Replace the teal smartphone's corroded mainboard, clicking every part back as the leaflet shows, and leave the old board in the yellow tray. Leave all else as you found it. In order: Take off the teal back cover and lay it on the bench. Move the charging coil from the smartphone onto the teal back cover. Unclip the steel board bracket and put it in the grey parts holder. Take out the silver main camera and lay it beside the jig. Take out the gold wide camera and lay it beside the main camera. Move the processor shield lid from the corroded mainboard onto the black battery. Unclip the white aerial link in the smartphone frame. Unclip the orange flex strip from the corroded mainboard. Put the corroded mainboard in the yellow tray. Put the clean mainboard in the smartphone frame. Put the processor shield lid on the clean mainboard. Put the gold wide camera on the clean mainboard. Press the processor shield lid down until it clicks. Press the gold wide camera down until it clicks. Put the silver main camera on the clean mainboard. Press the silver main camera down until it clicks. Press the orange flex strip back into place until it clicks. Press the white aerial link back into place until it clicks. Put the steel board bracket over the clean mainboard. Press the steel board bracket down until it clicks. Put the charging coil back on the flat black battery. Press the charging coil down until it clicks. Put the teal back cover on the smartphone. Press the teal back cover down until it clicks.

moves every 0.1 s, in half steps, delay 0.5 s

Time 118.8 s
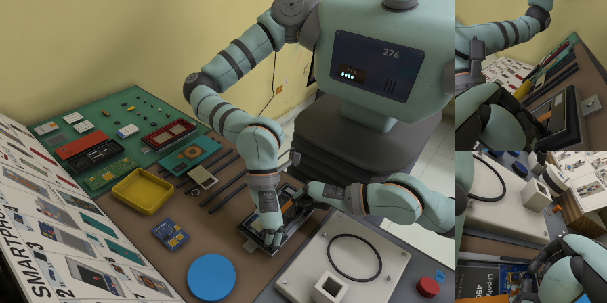C540 R521628337500600503512503401002t514528590i516549591m505536562e482591423 L540627357459589520584545471000t518463567i514459605m505463562e647612327

Ri500498499
R499492502i500499499
R499486502498500501500
R499482502491500498500i499501501
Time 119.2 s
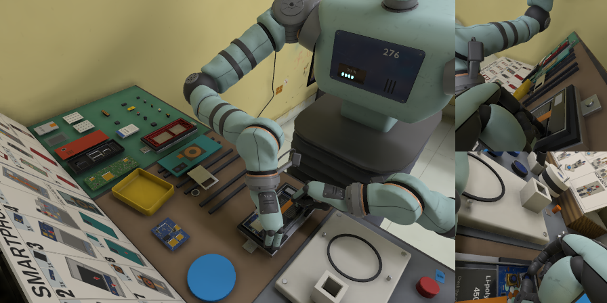C540 R521628337500600503512503401002t514528590i516548590m505536562e482591423 L540627357459589520584545471000t518463567i514459605m505463562e647612327

R501482502485500498500i499503502
R501488504487500498500i499504502 Li499493501
R499496502
R498498501
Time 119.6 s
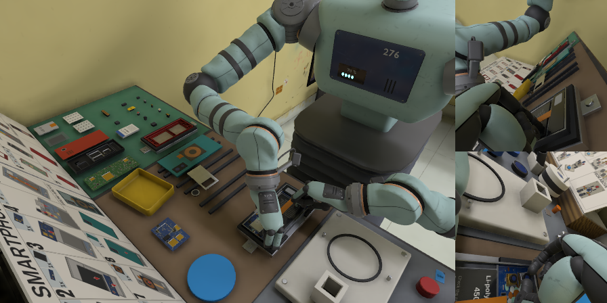C540 R521628337500600503512503401002t514528590i516547590m505536562e482591423 L540627357459589519584545471000t518463567i514458605m505463562e647612327

hold
hold
R498508501500492500500
R498518501500484500500
